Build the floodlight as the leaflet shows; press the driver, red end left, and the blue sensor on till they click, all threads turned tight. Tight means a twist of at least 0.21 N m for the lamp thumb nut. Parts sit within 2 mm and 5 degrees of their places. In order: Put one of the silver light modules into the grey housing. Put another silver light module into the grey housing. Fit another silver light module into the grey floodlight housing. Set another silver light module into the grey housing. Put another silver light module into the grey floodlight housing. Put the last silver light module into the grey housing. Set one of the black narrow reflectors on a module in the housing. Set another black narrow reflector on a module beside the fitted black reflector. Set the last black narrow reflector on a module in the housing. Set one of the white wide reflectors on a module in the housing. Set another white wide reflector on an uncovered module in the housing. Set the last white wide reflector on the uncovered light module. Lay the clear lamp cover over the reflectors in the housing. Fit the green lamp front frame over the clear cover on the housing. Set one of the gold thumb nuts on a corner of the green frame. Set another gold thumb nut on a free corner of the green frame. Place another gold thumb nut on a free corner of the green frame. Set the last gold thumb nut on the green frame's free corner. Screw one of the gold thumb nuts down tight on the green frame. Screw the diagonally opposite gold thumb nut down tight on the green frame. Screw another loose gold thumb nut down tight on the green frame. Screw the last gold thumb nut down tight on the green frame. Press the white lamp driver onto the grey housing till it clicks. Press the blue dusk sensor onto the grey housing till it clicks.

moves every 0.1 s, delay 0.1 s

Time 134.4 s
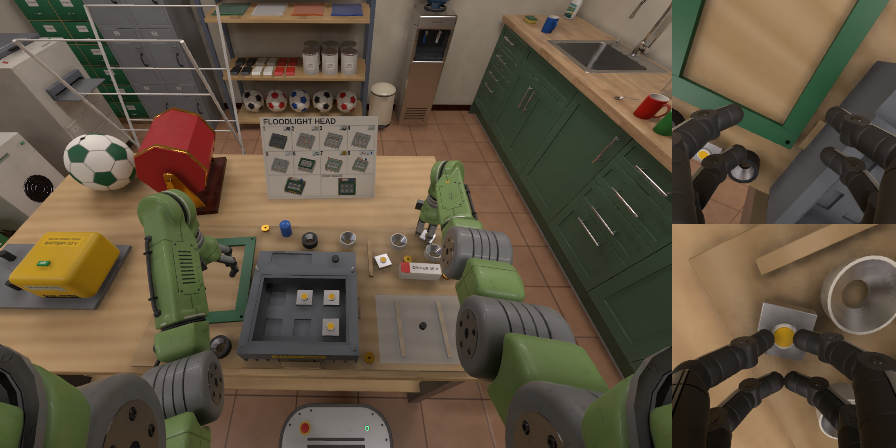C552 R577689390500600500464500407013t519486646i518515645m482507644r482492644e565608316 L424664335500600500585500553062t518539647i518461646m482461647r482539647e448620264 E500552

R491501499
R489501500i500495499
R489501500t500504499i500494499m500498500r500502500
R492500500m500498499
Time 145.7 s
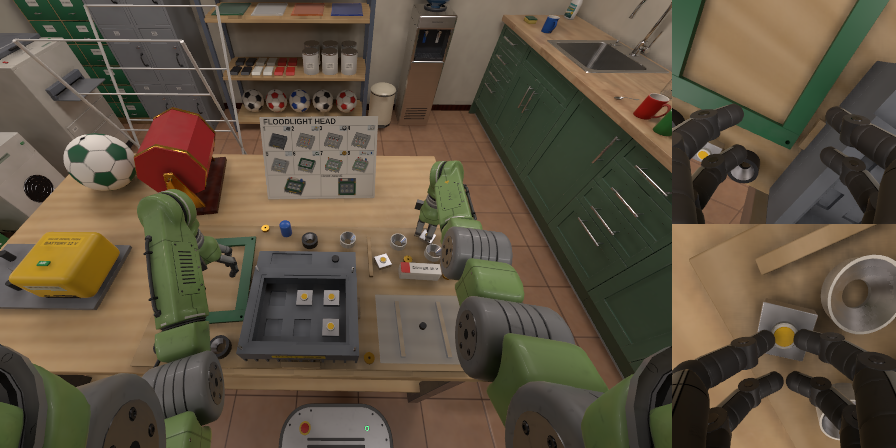C552 R577690390500600500464501407013t518486646i518515646m482509644r482492644e565608316 L424664335500600500585500553062t518539647i518461646m482461647r482539647e448620264 E500552

hold
R499501498r500501500
R497502498
R494502499
R491502500
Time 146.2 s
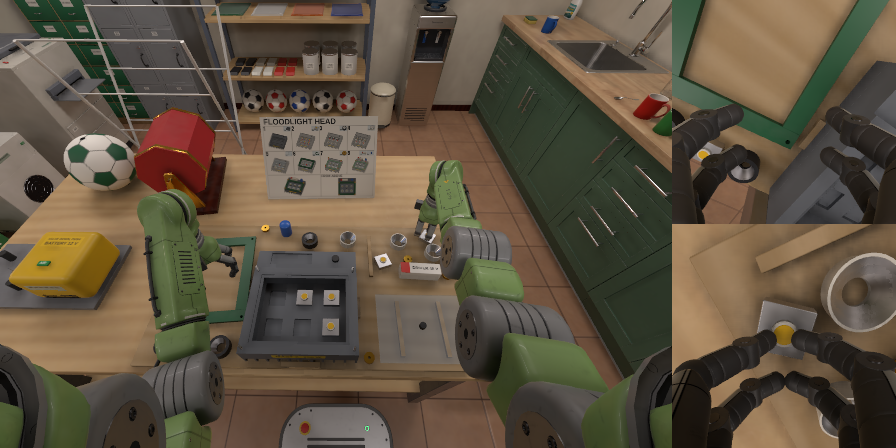C552 R577689391501600501464501407010t518487646i518513645m482508644r482493644e565608316 L424664335500600500585500553062t518539647i518461646m482461647r482539647e448620264 E500552

R489502500
R489501500
R492500499t500503499i500497499m500498499r500502499
R495499498t500499500i500501500m500501500r500499500
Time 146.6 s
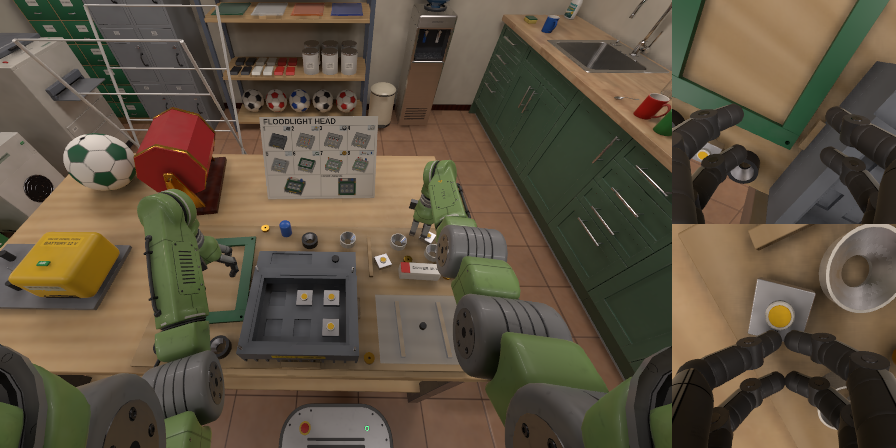C552 R572690391500600500464500407001t518491644i518508644m482508644r482493644e563607316 L424664335500600500585500553062t518539647i518461646m482461647r482539647e448620263 E500552

Rt500494502i500506502m500506502r500493502
Rt500490503i500510503m500510503r500489503
R500499499t500491502
Rt500492502
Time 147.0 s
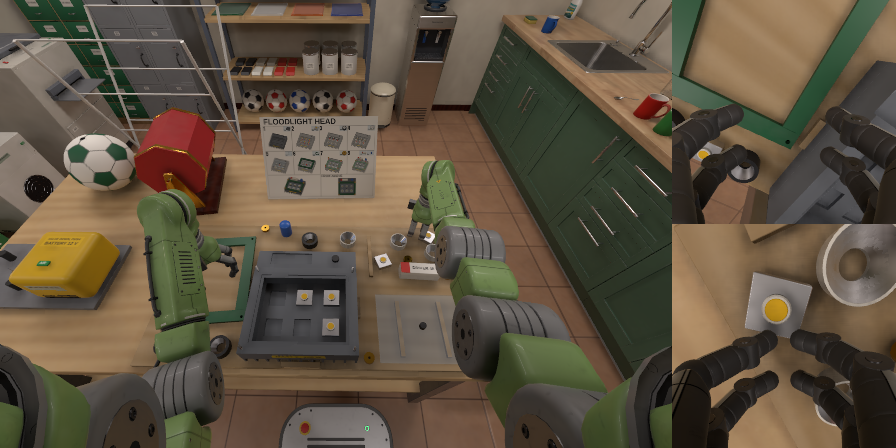C552 R572690391500600500464500407009t518488645i518513645m482513646r482487645e562608316 L424664335500600500585500553062t518539647i518461646m482461647r482539647e448620264 E500552

Rt500493501i500503501
hold
R501498498t500496500i500503500m500503500r500497500
R501492498t500494500i500508500m500509500r500491500
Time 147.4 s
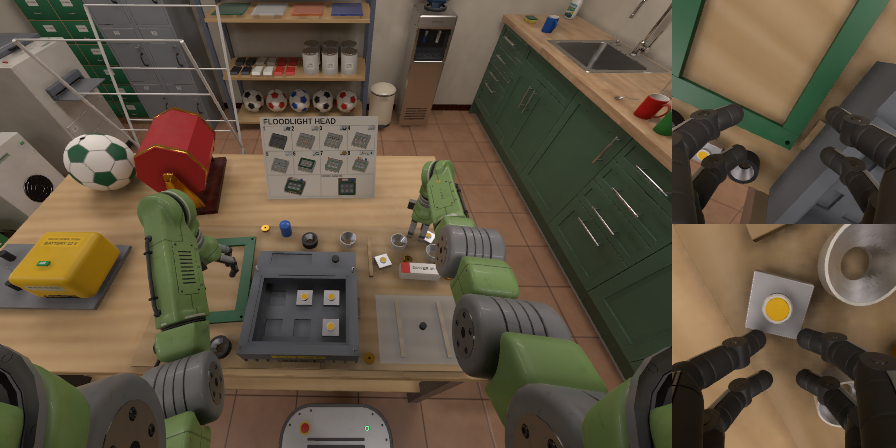C552 R572690391500600500464500407024t518479647i518518647m482517647r482482647e562607316 L424664335500600500585500553062t518539647i518461646m482461647r482539647e448620263 E500552

R500487498t500490500i500513500m500514500r500487500
R500487498500501500500t500489500i500513500m500514500r500487500
R501489497500503500500t500493500i500509500r500491500
R504490496500507500500
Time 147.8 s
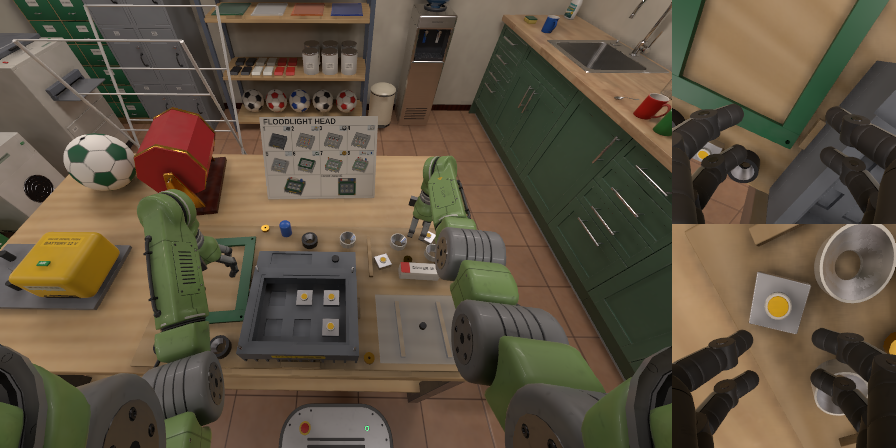C552 R572686391500600500463500407048t518468647i518531647m482531647r482469647e562608316 L424664335500600500585500553062t518539647i518461646m482461647r482539647e448620263 E500552

R507492495499511500500
R509495495500514500500
R509498495500514500500
R507501495500511501500
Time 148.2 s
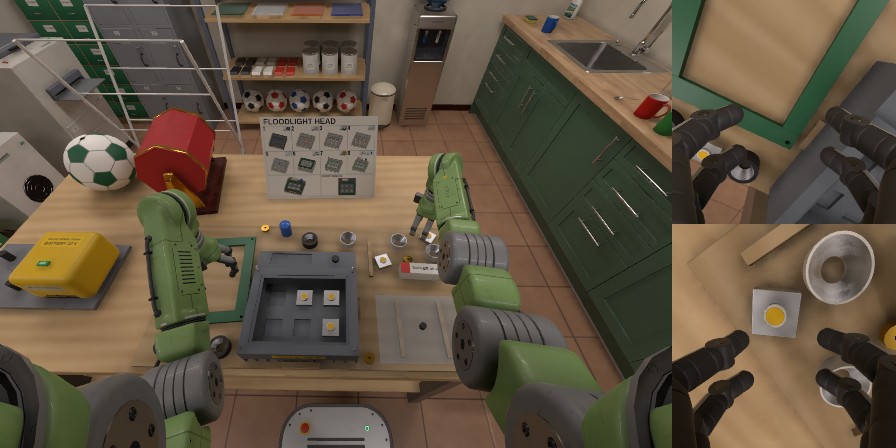C552 R575684390500600500448500415052t518466647i518534647m482534647r482466647e563609314 L424664335500600500585500553062t518539647i518461646m482461647r482539647e448620263 E500552

R504500497500507500500
R502500498500503500500
hold
hold
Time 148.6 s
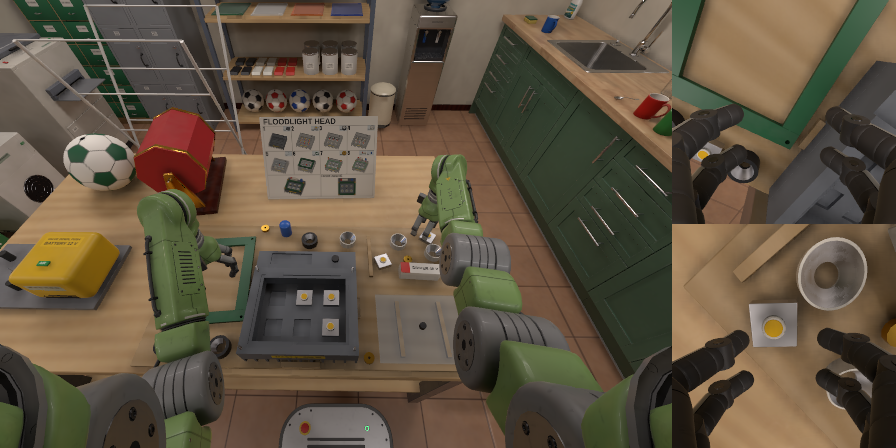C552 R576684389500600500441500420052t518466647i518534647m482534647r482466647e564610313 L424664335500600500585500553062t518539647i518461646m482461647r482539647e447620263 E500552

hold
R500498498500499500500t500506500i500494500m500494500r500506500
R500497498500497500500t500512500i500489500m500488500r500511500
R500496499500495500500t500512500i500488500m500488500r500512500
R500496499500493500500t500505499i500493499m500493499r500506499
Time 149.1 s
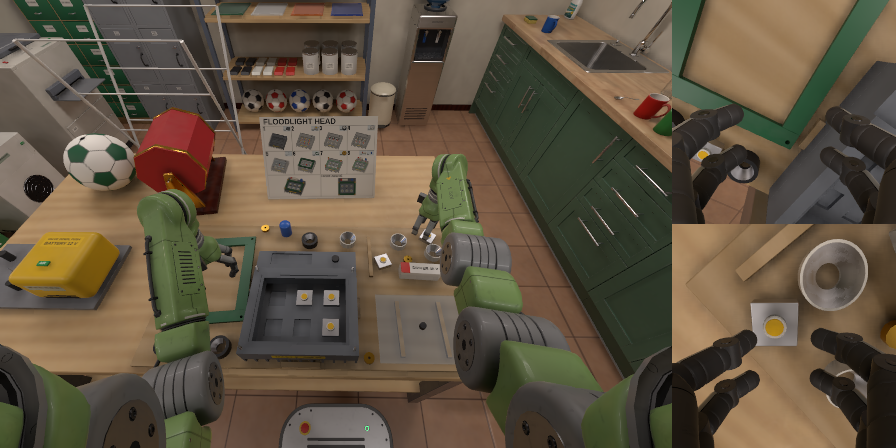C552 R576683389500600500443500418036t518475647i518526647m482527647r482473647e564609313 L424664335500600500585500553062t518539647i518461646m482461647r482539647e447620263 E500552

R500495500500490500500t500514495i500479493m500480493r500520493
R501495500500489500500t500501500i500499500m500498500r500501500
R501495500500490500500t500508498i500490497m500489497r500510497
R501497499500491500500t500495502i500507503m500507503r500494503
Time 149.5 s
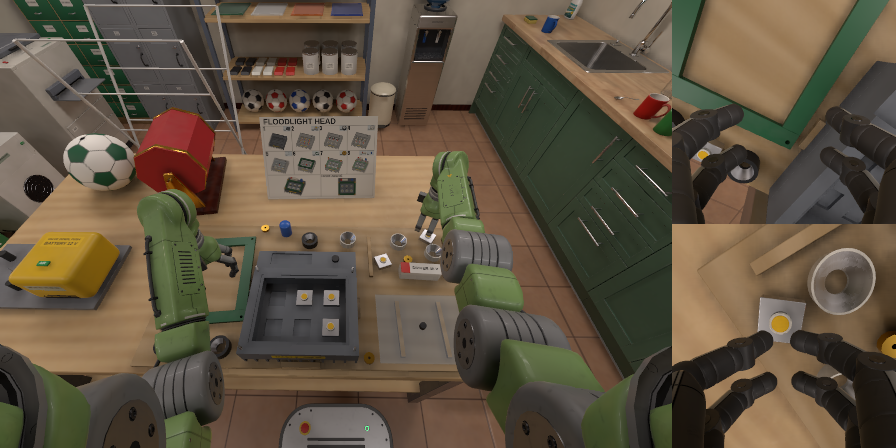C552 R577682390500600500455500411015t518483645i518515644m482515645r482485644e564608314 L424664335500600500585500553062t518539647i518461646m482461647r482539647e448620263 E500552

R500498498500493500500
R500498498500496500500
hold
Rm500501500
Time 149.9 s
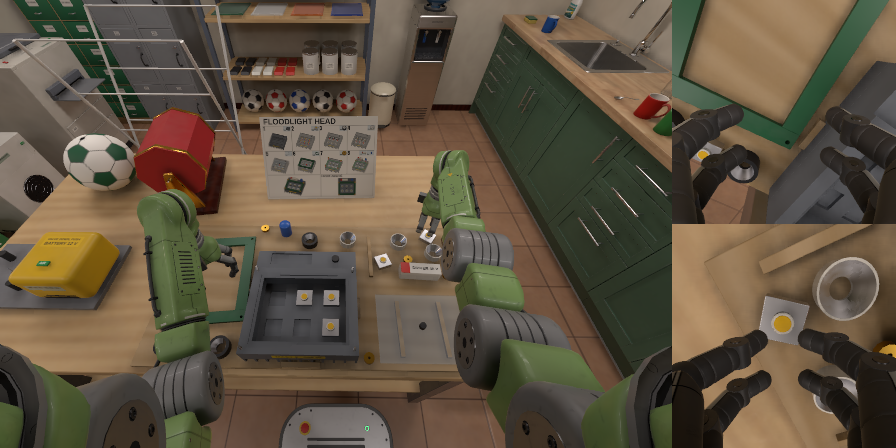C552 R577681390500600500463500407023t518480646i518519646m482520647r482481646e565607314 L424664335500600500585500553062t518539647i518461646m482461647r482539647e447620263 E500552

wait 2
R500503498
R500508498500499500500
R500513498
R500515499
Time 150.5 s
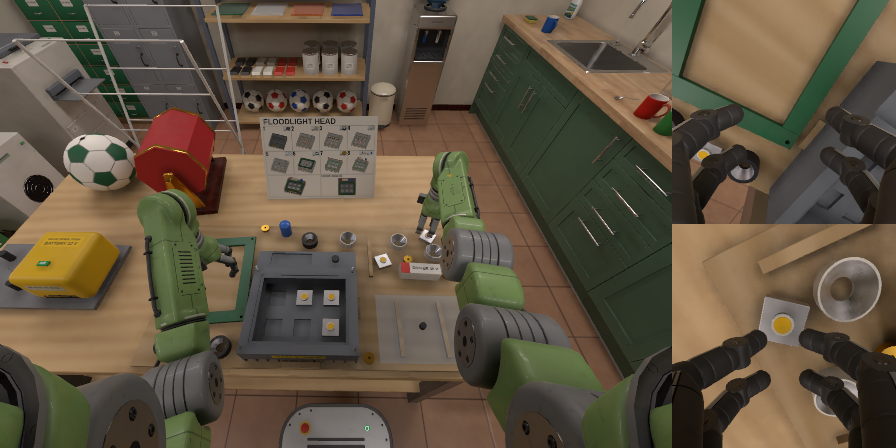C552 R577683390500600499463499407024t518480646i518519647m482520646r482481646e565607315 L424664335500600500585500553062t518539647i518461646m482461647r482539647e448620263 E500552

R500515499501500499500
R500511498
R500506497
R500501498
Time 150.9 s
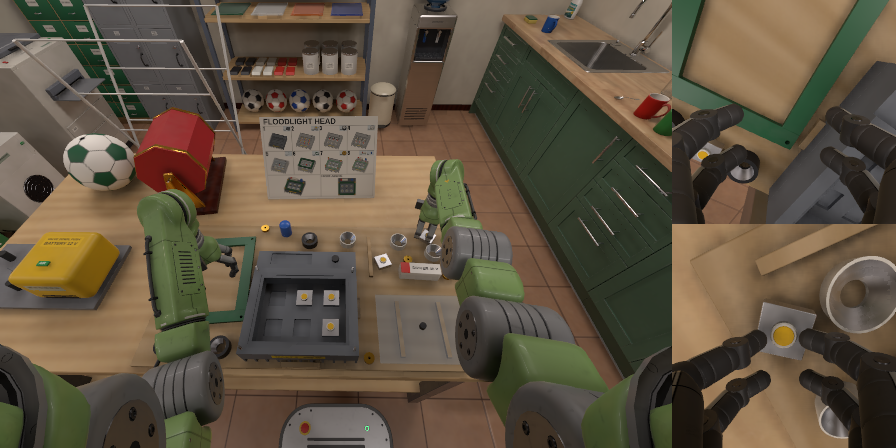C552 R577689390500600500463500407024t518480646i518519647m482520646r482481646e565608315 L424664335500600500585500553062t518539647i518461646m482461647r482539647e447620263 E500552

hold
Rt500502500i500498500m500498500r500502500
Rt500504500i500496500m500495500r500504500
Rt500504500r500505500
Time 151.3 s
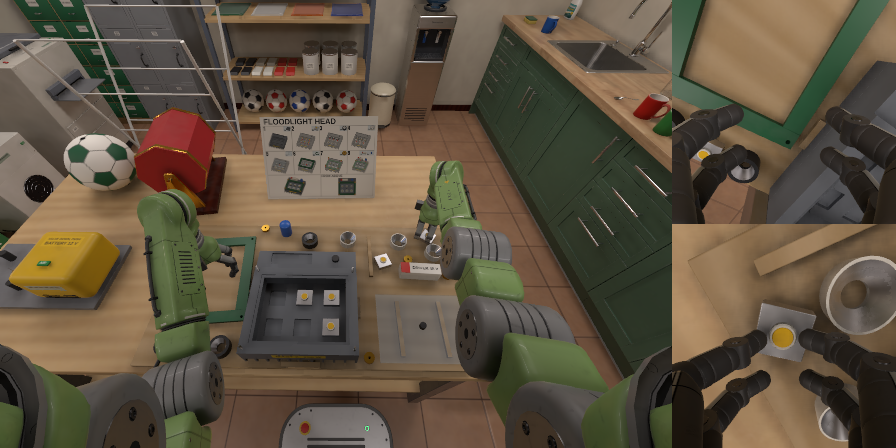C552 R577690390501600500463500407023t518480646i518519646m482520646r482481646e565608316 L424664335500600500585500553062t518539647i518461646m482461647r482539647e448620264 E500552

Rt500504500i500496500m500495500r500504500
Rt500504499i500494498m500494498r500506498
Rt500505498i500492497m500493497r500507497
Rt500506498i500491497m500493497r500507497
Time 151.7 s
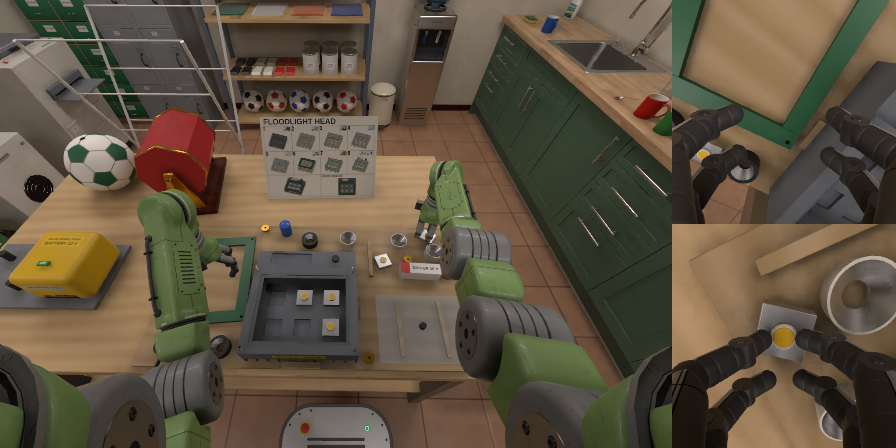C552 R577690390501600500463500407017t518484647i518516646m482514646r482486646e565608316 L424664335500600500585500553062t518539647i518461646m482461647r482539647e448620264 E500552

Ri500492498
Rr500502500
Rm500499500
R499501498
R497501499
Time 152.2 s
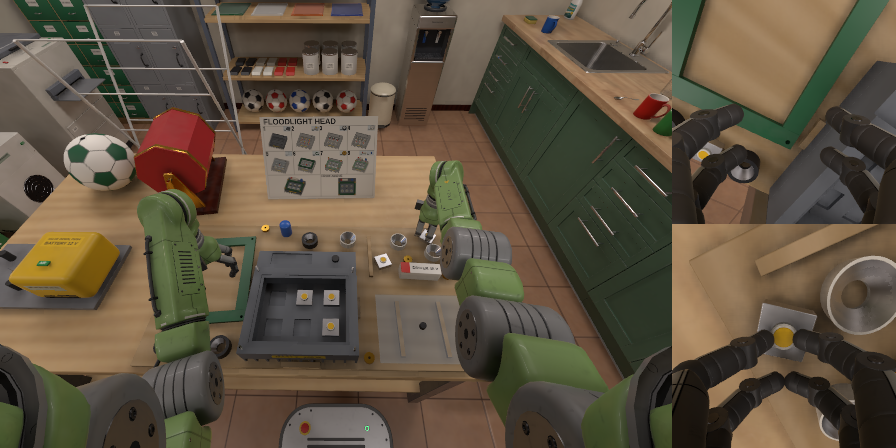C552 R577689390501600500463500407013t518485646i518515646m482507643r482492644e565608316 L424664335500600500585500553062t518539647i518461646m482461647r482539647e448620264 E500552

R494501499
R490501500
R489501500
R490501500t500504499m500498500r500502500
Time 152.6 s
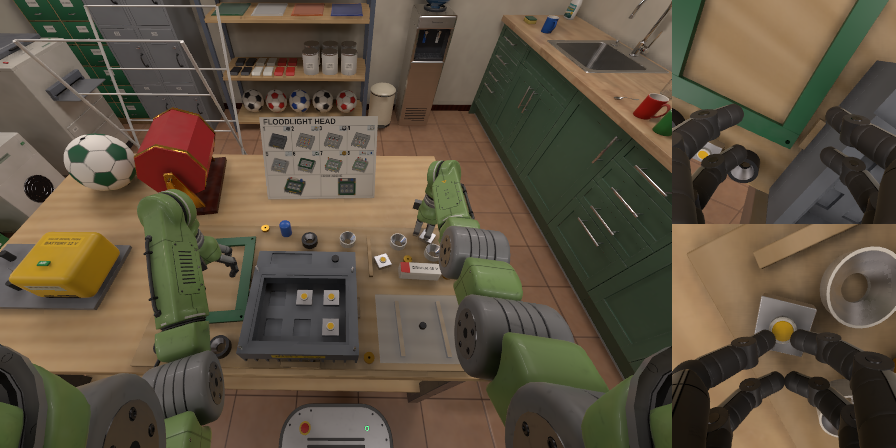C552 R576689391501600500463501407011t519486646i518513645m482507644r482492644e564608316 L424664335500600500585500553062t518539647i518461646m482461647r482539647e447620264 E500552

R492499499i500497500
R495499498t500499500i500501500m500501500r500499500
Rt500494502i500507502m500507502r500493502
Rt500492502i500510502m500510502r500490502
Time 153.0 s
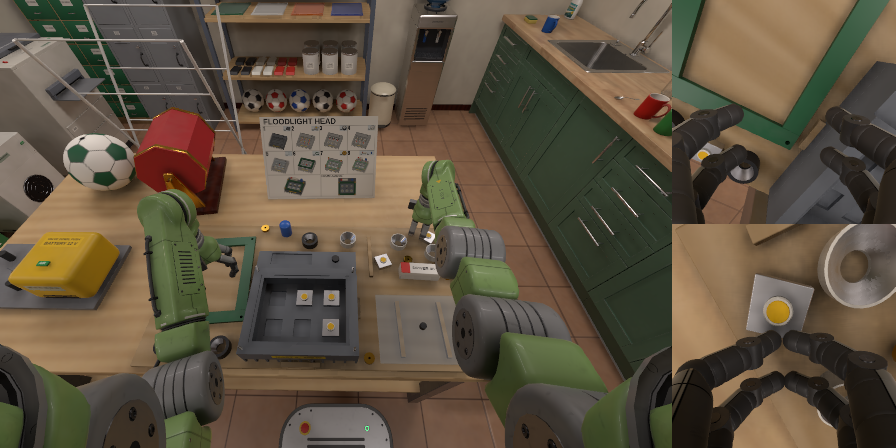C552 R572690391501600500463500407001t519491644i518507644m482507644r482493644e562608316 L424664335500600500585500553062t518539647i518461646m482461647r482539647e448620263 E500552

Rt500492502m500509502r500491502
Rt500493502i500506502
R500499498t500493501i500506501m500504500r500496500
R500494498t500487501i500509500m500508500r500492500
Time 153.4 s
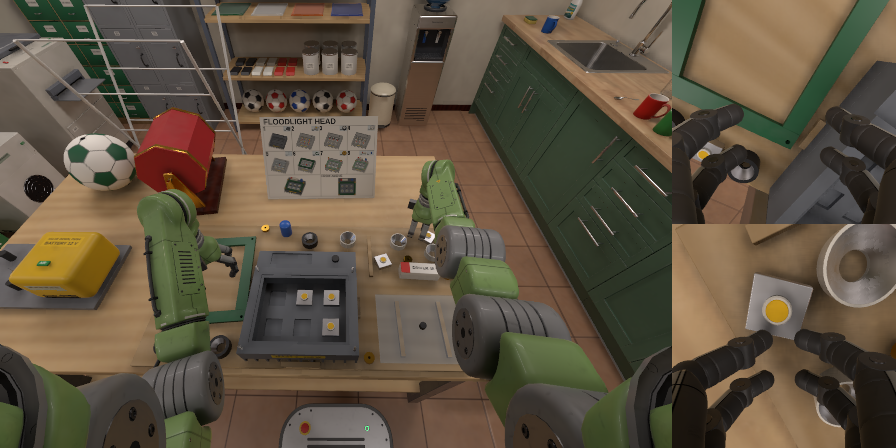C552 R572690391501600500463500407016t519484646i518516646m482516646r482484646e562608317 L424664335500600500585500553062t518539647i518461646m482461647r482539647e448620264 E500552

R500489498t500481500i500512500m500513500r500487500
R501487499500501501500t500485500i500513500m500514500r500486500
R502489497500503500500t500494500
R504489496500507500500m500505500
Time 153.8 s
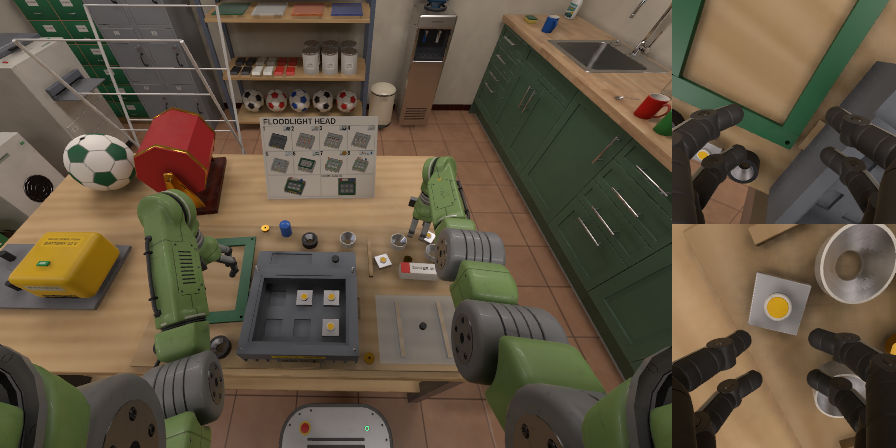C552 R572687391500600500463500407048t519465646i518529647m482529646r482471647e562608315 L424664335500600500585500553062t518539647i518461646m482461647r482539647e447620263 E500552

R506491495500510500500t500502500
R509494496500513500500
R509499495500514500500
R507500496500511500500
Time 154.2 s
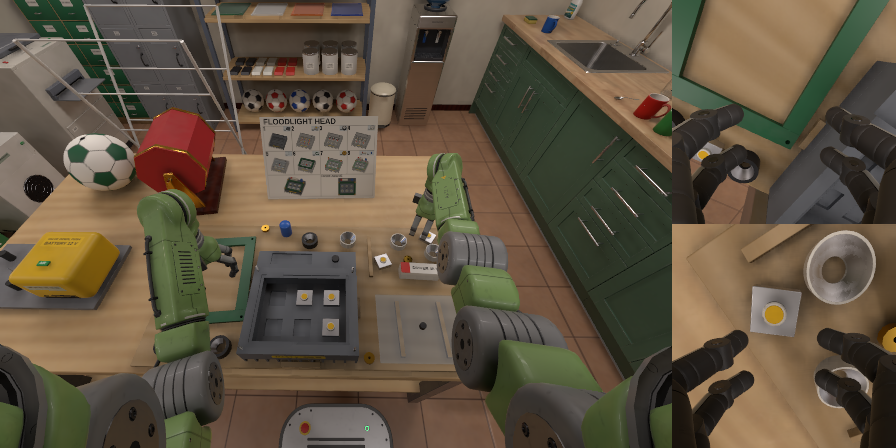C552 R574683390500600500451500413052t519466647i518534647m482533646r482466647e563609314 L424664335500600500585500553062t518539647i518461646m482461647r482539647e448620263 E500552

R504500497500507500500
hold
R500499498500501500500
hold
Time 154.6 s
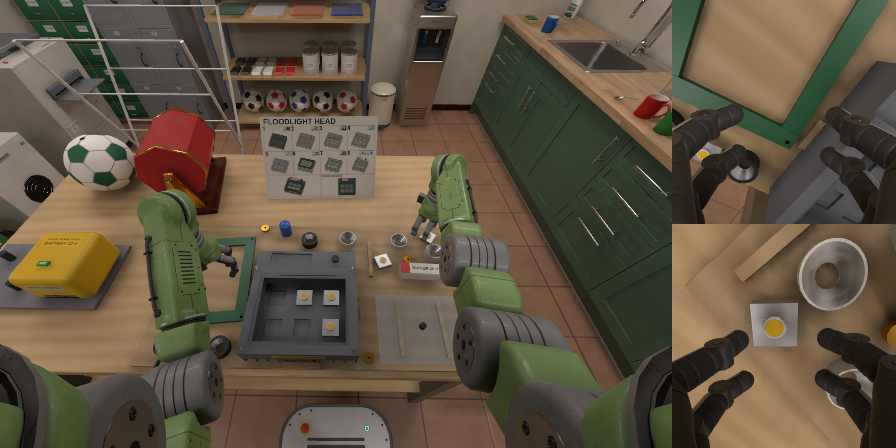C552 R576684389500600500441500419052t519466647i518534647m482533646r482466647e564610313 L424664335500600500585500553062t518539647i518461646m482461647r482539647e447620263 E500552

hold
R500499499500499500500t500503500i500497500m500498500r500503500
R500498499500498500500t500508500i500492500m500492500r500508500
R500496499500495500500t500512500i500488500m500488500r500512500
R501496499500493500500t500508500i500492500m500492500r500508500
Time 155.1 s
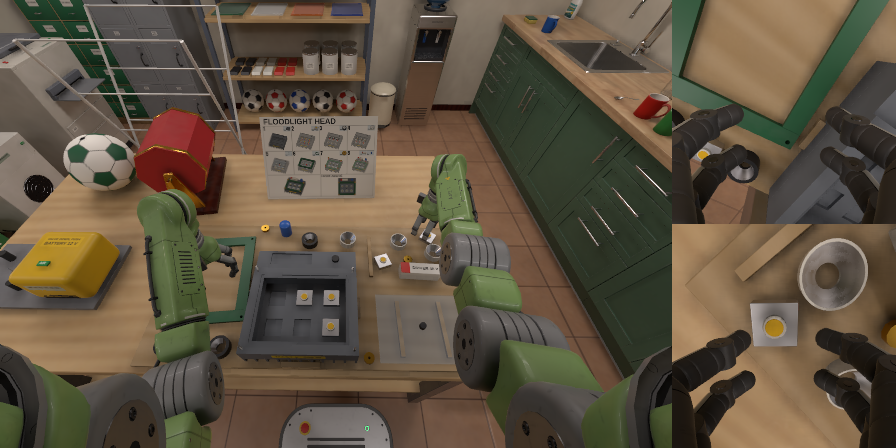C552 R576684389500600500442500419049t519468647i518532647m482532646r482468647e564610313 L424664335500600500585500553062t518539647i518461646m482461647r482539647e448620263 E500552

R501496499500490500500t500508498i500488497m500489497r500512497
R501495499500489500500t500502500i500498500m500499500r500502500
R501495500500489500500t500503499i500495499m500496499r500505499
R501497499500491500500t500512496i500484494m500484495r500516494
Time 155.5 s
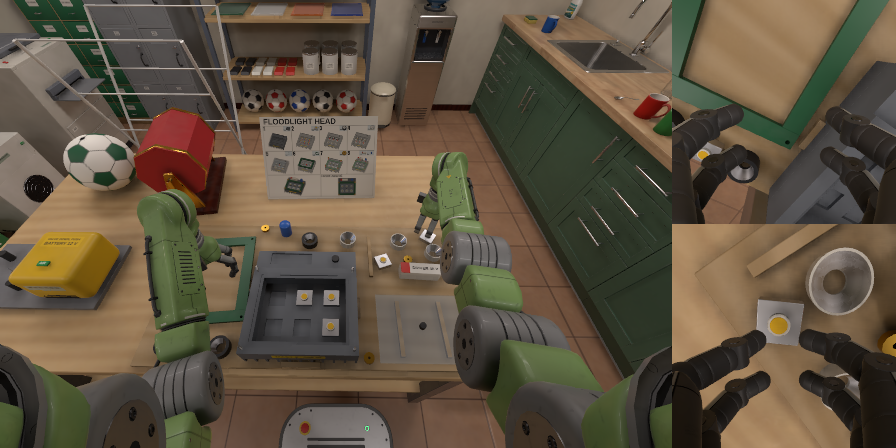C552 R577682390500600500453500412023t519480646i518519645m482520645r482481645e564609314 L424664335500600500585500553062t518539647i518461646m482461647r482539647e448620263 E500552

R500498499500494500500t500501500i500499500m500500501r500501500
R500499498500496500500t500506499i500492498m500492498r500508498
R500498499t500494503i500509504m500508503r500491504
Rt500495502
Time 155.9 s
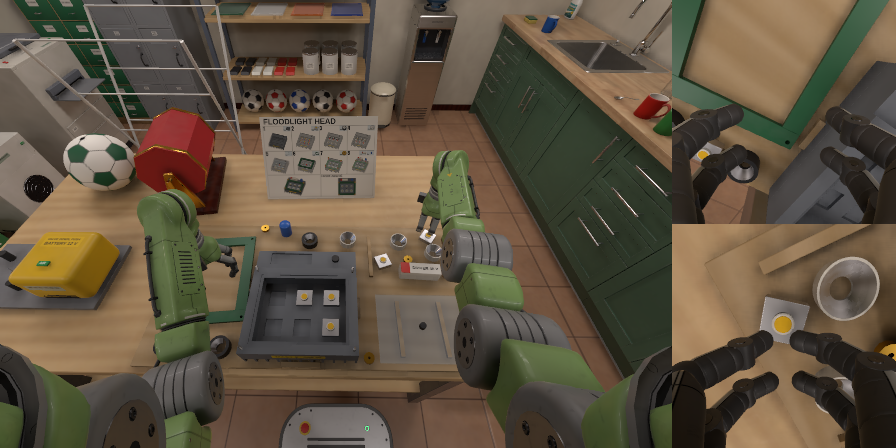C552 R577682390500600500462500407012t519485645i518512644m482514644r482487644e564608314 L424664335500600500585500553062t518539647i518461646m482461647r482539647e447620263 E500552

hold
Ri500504501
hold
R500503498r500499500
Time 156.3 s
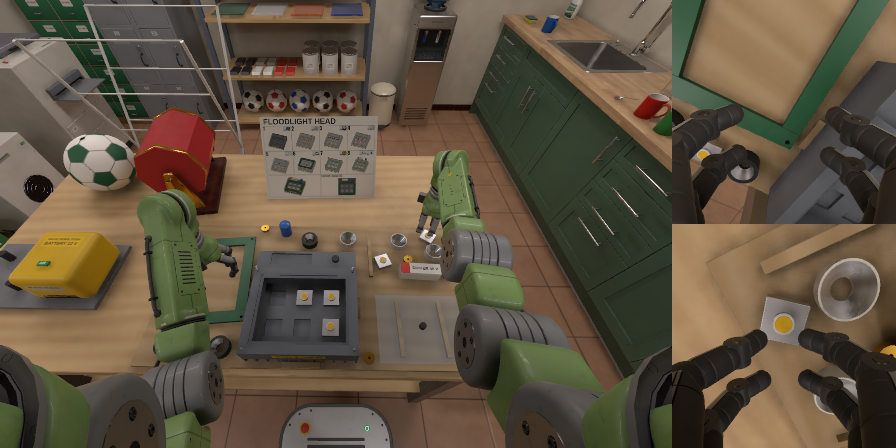C552 R577681390500600500463500407023t519480647i518519647m482519646r482481647e565608314 L424664335500600500585500553062t518539647i518461646m482461647r482539647e448620263 E500552

R500508498500499500500
R500513498
R500514499
R500514498
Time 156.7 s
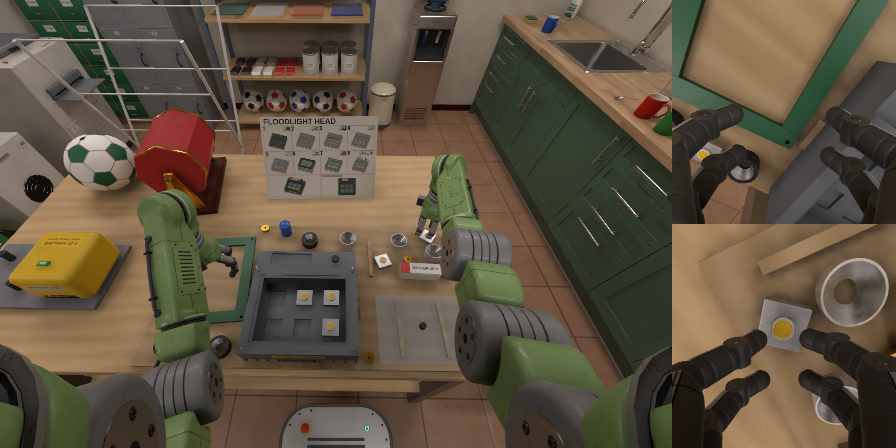C552 R577686390500600499463500407024t519480647i518520647m482519646r482480647e565608315 L424664335500600500585500553062t518539647i518461646m482461647r482539647e448620263 E500552

R499511498
R499506498
hold
R500501498
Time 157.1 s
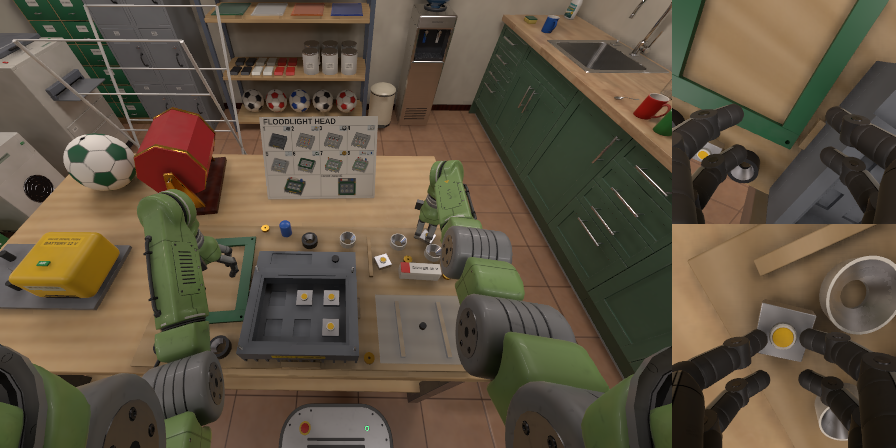C552 R577690390500600500463500407024t519480647i518520647m482519646r482480647e565608316 L424664335500600500585500553062t518539647i518461646m482461647r482539647e448620263 E500552

Rt500503500i500497500m500498500r500503500
Rt500505500i500495500m500496500r500505500
Rt500505500r500505500
Rt500504500i500495500m500496500r500504500
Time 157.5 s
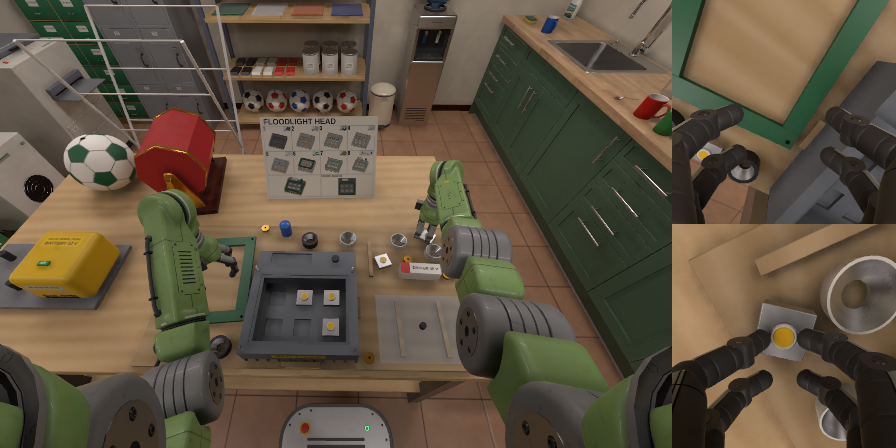C552 R577690390501600500463500407018t519483647i518517647m482517646r482483647e565607316 L424664335500600500585500553062t518539647i518461646m482461647r482539647e448620264 E500552

Rt500506498i500492497m500493498r500508497
Ri500492497
Rt500507498i500490497m500493498r500507498
Rt500506498m500496499r500504499
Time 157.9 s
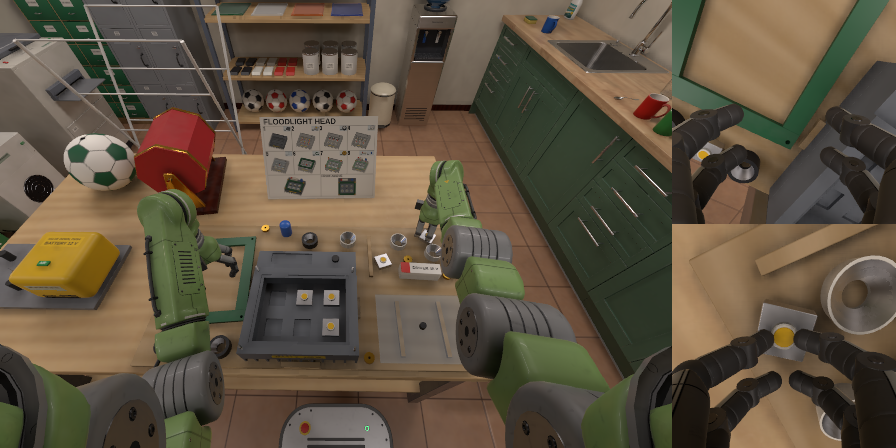C552 R577690390501600500463500407014t519485646i518515646m482511645r482491644e565607316 L424664335500600500585500553062t518539647i518461646m482461647r482539647e448620264 E500552

R499501497500500501500
hold
hold
R497501498
R494501499
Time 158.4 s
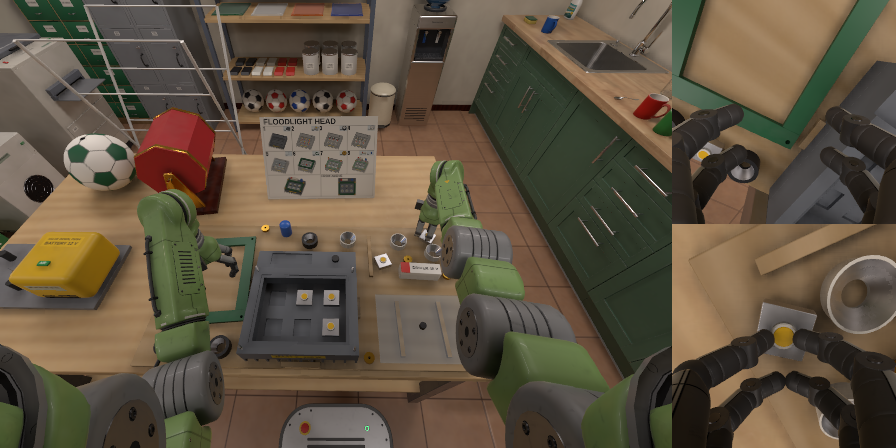C552 R577689390500600500463500407013t519486647i518515646m482508644r482493644e565608316 L424664335500600500585500553062t518539647i518461646m482461647r482539647e448620264 E500552

R490501499
R489502499i500494498
R490502500t500504499i500494498m500498499r500502499
R492500500t500502500i500498500m500499500r500501500
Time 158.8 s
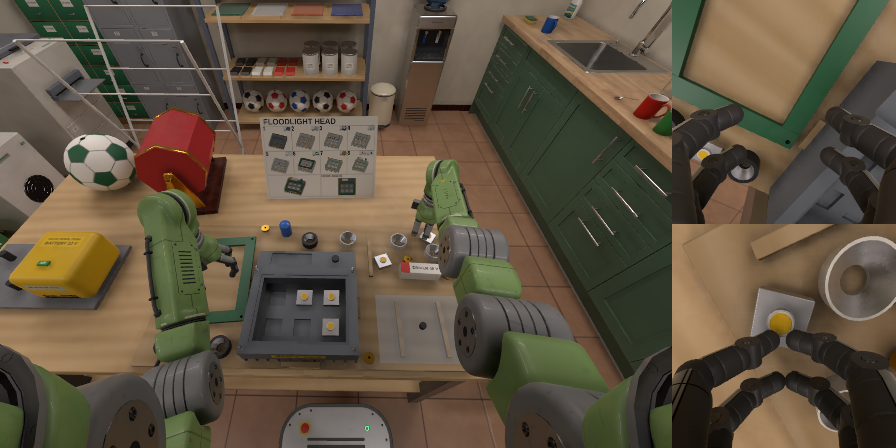C552 R574690391500600500463500407002t519490645i518508644m482508644r482493644e563607317 L424664335500600500585500553062t518539647i518461646m482461647r482539647e448620264 E500552

Rt500498501i500502501m500502501r500498501
Rt500493502i500507502m500507502r500493502
Rt500490502i500510502m500509502r500489502
Rt500491502i500509502m500508502r500491502
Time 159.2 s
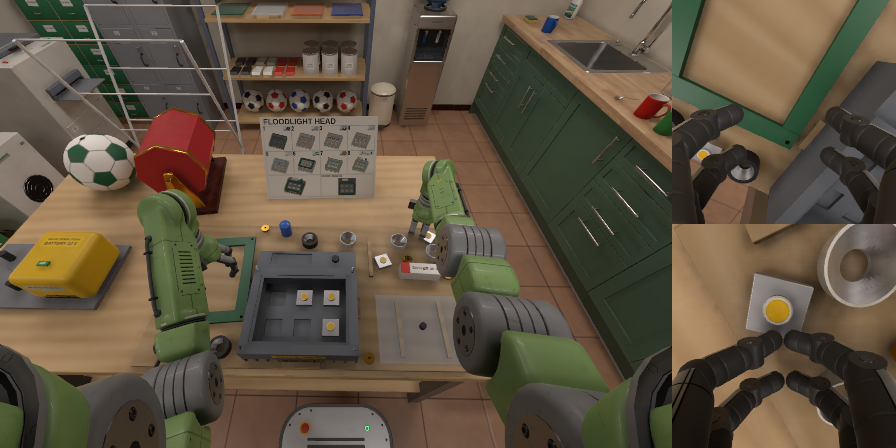C552 R572690391500600500463500407003t519491645i518509645m482510645r482491645e562607317 L424664335500600500585500553062t518539647i518461646m482461647r482539647e448620263 E500552

Rt500492502
R500499498t500493501i500504500m500503500r500497500
R500495498t500487501i500508500m500508500r500492500
R500489498t500481500i500512500m500513500r500487500
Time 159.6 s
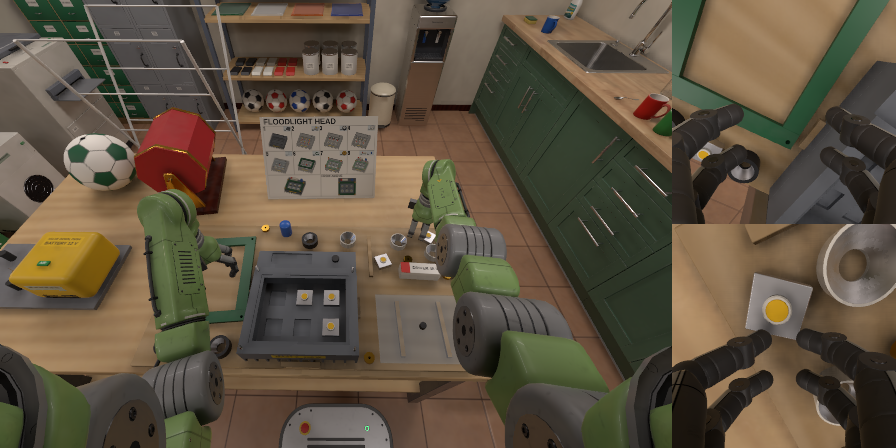C552 R572690391500600500463500407020t519482646i518518647m482518647r482482646e562607317 L424664335500600500585500553062t518539647i518461646m482461647r482539647e448620264 E500552

R501487498500501500500t500485500i500514500m500515500r500485500
R502488497500503500500t500494500m500510500r500490500
R504490496500507500500
R506491496500511500500t500502500
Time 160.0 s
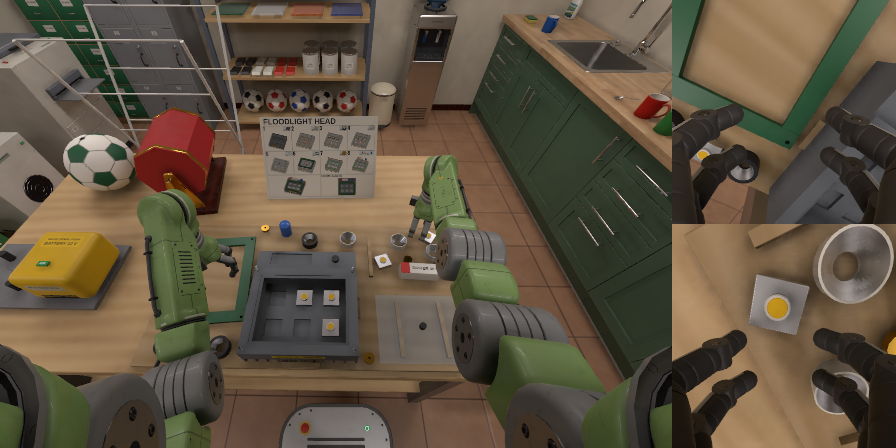C552 R572686391500600500462500408052t519464647i518532647m482532647r482468647e562608315 L424664335500600500585500553062t518539647i518461646m482461647r482539647e448620263 E500552

R508495495500513500500
R509498495500514500500
R507501495500511500500
R504501497500507500500
